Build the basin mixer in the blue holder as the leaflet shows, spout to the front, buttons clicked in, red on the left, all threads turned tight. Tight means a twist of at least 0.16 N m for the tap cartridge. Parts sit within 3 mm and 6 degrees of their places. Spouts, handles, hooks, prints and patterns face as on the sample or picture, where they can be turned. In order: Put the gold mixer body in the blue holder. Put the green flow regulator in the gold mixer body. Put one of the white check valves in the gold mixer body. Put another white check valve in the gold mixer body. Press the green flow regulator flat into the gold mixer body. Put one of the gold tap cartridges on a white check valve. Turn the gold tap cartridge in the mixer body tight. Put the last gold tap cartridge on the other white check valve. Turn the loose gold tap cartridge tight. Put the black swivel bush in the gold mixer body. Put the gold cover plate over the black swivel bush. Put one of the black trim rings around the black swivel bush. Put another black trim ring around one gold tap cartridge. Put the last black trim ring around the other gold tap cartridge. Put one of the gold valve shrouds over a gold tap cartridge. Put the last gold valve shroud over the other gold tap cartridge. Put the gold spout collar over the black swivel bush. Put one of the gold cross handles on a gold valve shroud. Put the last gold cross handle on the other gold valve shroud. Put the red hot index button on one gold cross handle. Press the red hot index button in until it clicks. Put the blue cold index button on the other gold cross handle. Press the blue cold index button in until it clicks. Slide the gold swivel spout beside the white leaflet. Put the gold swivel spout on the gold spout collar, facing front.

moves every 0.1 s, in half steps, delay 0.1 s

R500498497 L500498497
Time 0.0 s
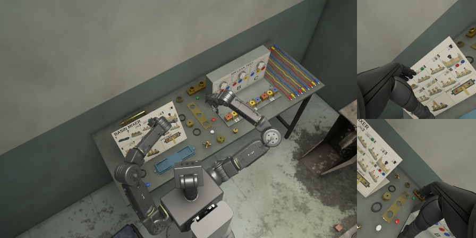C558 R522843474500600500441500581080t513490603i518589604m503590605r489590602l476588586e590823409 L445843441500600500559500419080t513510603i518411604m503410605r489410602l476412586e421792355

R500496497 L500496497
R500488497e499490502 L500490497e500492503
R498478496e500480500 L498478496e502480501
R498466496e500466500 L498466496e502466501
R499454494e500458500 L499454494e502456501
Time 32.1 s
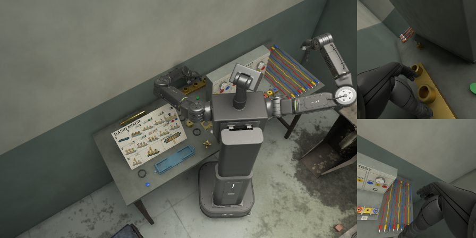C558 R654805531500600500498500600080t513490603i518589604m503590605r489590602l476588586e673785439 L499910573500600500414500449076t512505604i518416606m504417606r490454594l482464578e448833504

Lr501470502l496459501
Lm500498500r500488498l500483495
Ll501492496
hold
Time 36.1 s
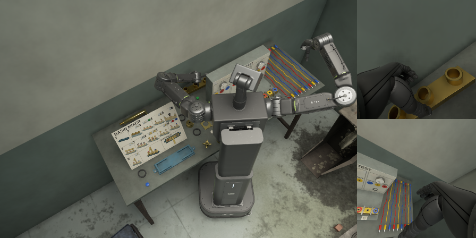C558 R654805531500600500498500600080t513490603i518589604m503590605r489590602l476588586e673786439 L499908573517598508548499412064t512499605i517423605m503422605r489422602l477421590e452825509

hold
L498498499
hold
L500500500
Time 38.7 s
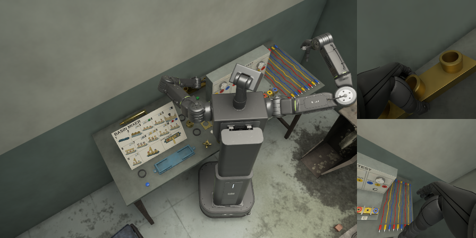C558 R654805531500600500498500600080t513490603i518589604m503590605r489590602l476588586e673785439 L499923573518598508548498412048t513492605i517432605m503432605r489432602l477432592e456834510

Lt502473495i500513498m500506498r500503499
Lt504456485i500522495m500511497r500506499l500503500
Lt505451480i499525493m500513496r501507499
L500498497t505451479i499528492m500516496l501504500
hold
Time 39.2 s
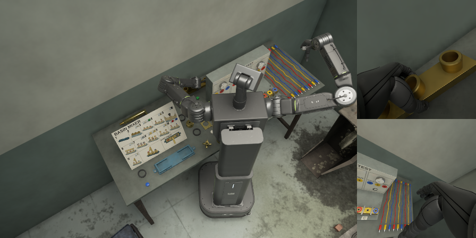C558 R654805531500600500498500600080t513490603i518589604m503590605r489590602l476588586e673785439 L499923573518598508547498412044t513490604i518433605m503433605r489433602l477433591e456834510

L500500497
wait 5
L500496497
L500492497
L500486497e502488504
L498478499
L498466499
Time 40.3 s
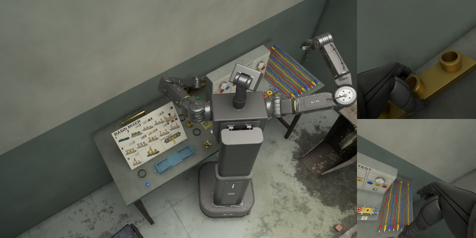C558 R654805531500600500498500600080t513490603i518589604m503590605r489590602l476588586e673785439 L499923573518598507547498412043t513489605i517433605m503433605r490433602l477433591e456834510

L498456499r500507499l500504500
L500454497
L498448496
L500460497
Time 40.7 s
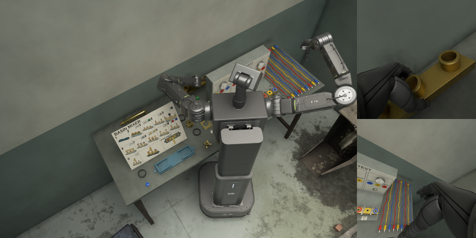C558 R654805531500600500498500600080t513490603i518589604m503590605r489590602l476588586e673785439 L499919573518598507547498412043t514489605i516433605m502433605r489434602l476435591e454831510

L500470497
hold
hold
Lt502452478i501529491r501507499l501504500
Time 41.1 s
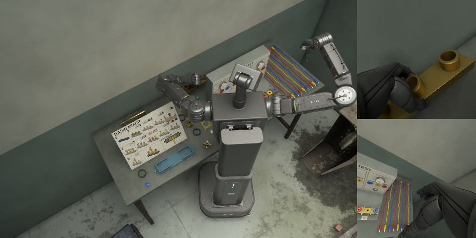C558 R654805531500600500498500600080t513490603i518589604m503590605r489590602l476588586e673785439 L499915573518598508548498412043t514489605i516433605m502434605r489434602l476435591e453829509

L500488497
L500480497
L500468497
L498448496
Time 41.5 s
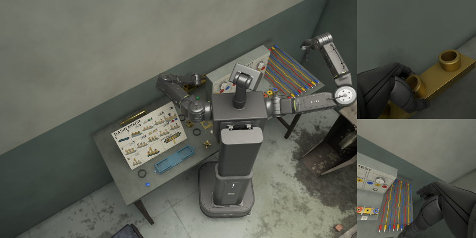C558 R654805531500600500498500600080t513490603i518589604m503590605r489590602l476588586e673785439 L499914573518598508548498412043t514489605i518433605m503434605r489434602l477435591e453829509

L498432496e491464498
L501418496t501452478m502516495e490454497
L500410497e488450496
L501404496e485454490
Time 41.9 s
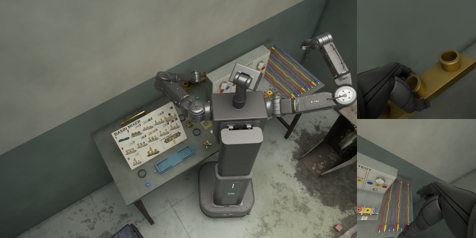C558 R653805531500600500498500600080t513490603i518589604m503590605r489590602l476588586e673785439 L499906573517598508548498412043t514490605i518433605m503434605r489434602l477435591e451824508

Re500496503 L500402497e488454490
L500400497500500500500i499527492m500515496e486448486
L498402496e492452488
L501402496e492458488
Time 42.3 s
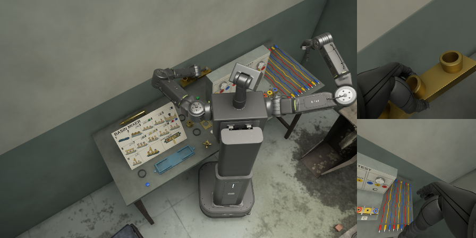C558 R654805531500600500498500600080t513490603i518589604m503590605r489590602l476588586e673785439 L499891573517598508548498412043t513490605i518434605m504434605r490434602l477435591e448816506

L501404496e492462488
L500402497e494458488
L499406494e496462489
L498412496e499462489
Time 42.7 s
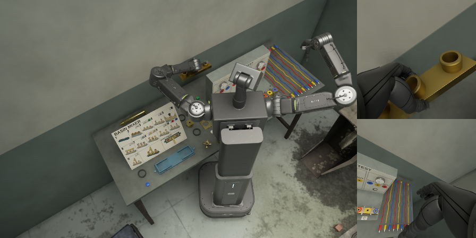C558 R654805531500600500498500600080t513490603i518589604m503590605r489590602l476588586e673785439 L499876573517598508548498412043t512490605i518434605m504434605r490434602l477435591e446809504

L500422497e499470492
L500446497e502482497
Le503490500
hold
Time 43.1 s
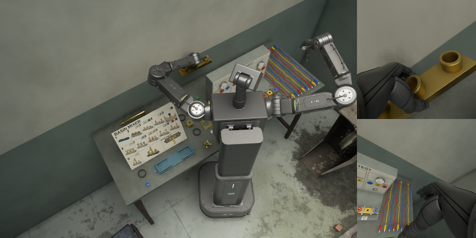C558 R654805531500600500498500600080t513490603i518589604m503590605r489590602l476588586e673785439 L499864573517598508548498412043t512490605i518434605m504434605r490434602l477435591e445803501

hold
L499490494
hold
R501490493e499490504 L499480494e503484500
R501474493e499474504 L499466494e503470500
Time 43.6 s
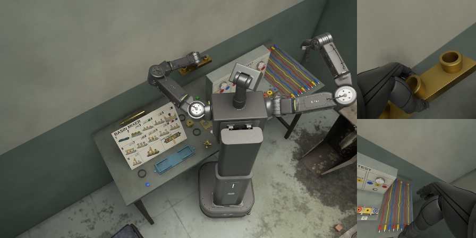C558 R654805531500600500498500600080t513490603i518589604m503590605r489590602l476588586e673785439 L499864573517598508548498412043t512490605i518434605m504434605r490434602l477435591e445803501

R499456494e499458504 L501446496e503454500
R499440494e498446506 L501430496e501446498
R499440494e499446507 L499430494e501446498
R502442494e499446507 L498432496e500446500
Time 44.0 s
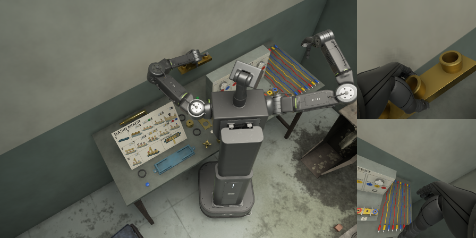C558 R653799531500600500498500600080t513490603i518589604m503590605r489590602l476588586e673780439 L499858573517598508548498412043t512490605i518434605m504434605r490434602l477435591e445797501

R502446494e501446506 L498438496e502446501
R501444496e499444504 L500436497e502444501
R499448494e500446503 L501440496e502446501
R499450494e500448503 L499442494e502446501
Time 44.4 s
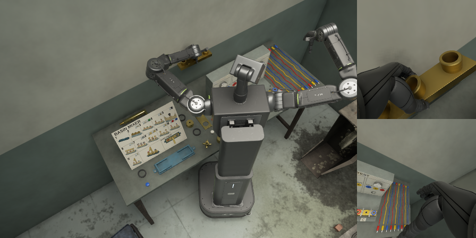C558 R654789531500600500498500600080t513490603i518589604m503590605r489590602l476588586e673770439 L499848573517598508548498412043t512490605i518434605m504434605r490434602l477435591e445788501

R501460493e502452501 L499450494e503450502
R501474493e503466502 L499464494e505466504
Le503486505
hold
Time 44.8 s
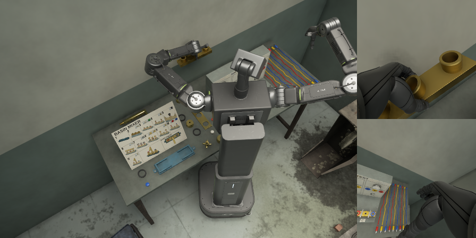C558 R654782531500600500498500600080t513490603i518589604m503590605r489590602l476588586e673762439 L499841573517598508548498412043t512490605i518434605m504434605r490434602l477435591e445780501

R501498496
hold
hold
L504488488500508500500
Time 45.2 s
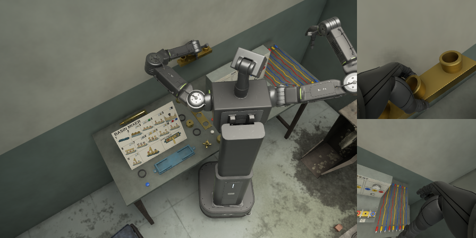C558 R654782531500600500498500600080t513490603i518589604m503590605r489590602l476588586e673762439 L499841573517598508548498412043t512490605i518434605m504434605r490434602l477435591e445780501

L511488480500518500500
L518488471500532500500
L522488466500540500500e485500483
L526488464500544500500e484500482
